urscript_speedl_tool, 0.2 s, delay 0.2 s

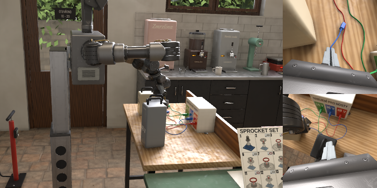R 148 476 1769, 37 87 32, 66 0 -75, 0. L 175 715 2055, 12 85 51, 97 0 -23, 3. Base. Camera 757, 1 27 96, 100 -4 0

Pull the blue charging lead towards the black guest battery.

speedl(in_tool([0.000, 0.000, 0.000, 0.00, 0.00, 0.00]), a=5) # right
rq_move(255) # right
speedl(in_tool([-0.128, -0.134, -0.101, -0.37, -0.04, 0.60]), a=5) # left
rq_move(255) # left
set_base([0.000, 0.000, 0.00])
